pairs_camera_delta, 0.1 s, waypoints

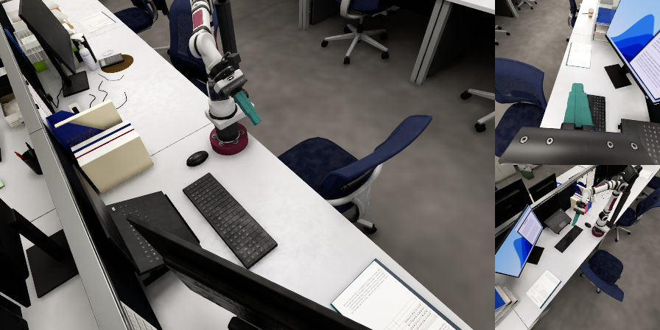R 23 -124 864, 59 80 9, -73 57 -37, 0. Camera 1010, -11 -65 -76

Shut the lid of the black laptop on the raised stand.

position x=-81 y=+86 z=-42 rotation rx=+2.5 ry=+12.6 rz=+16.4
